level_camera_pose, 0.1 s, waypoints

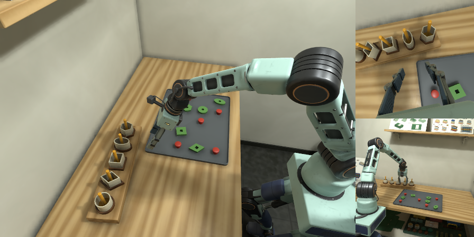R -94 670 550, -44 90 3, 7 0 100, 68. Base. Camera 1606, 1 71 70, 100 -1 0
R477667387456590503507500600068 B500500500

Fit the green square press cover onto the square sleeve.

R489671400456590500500500600068 B500501500
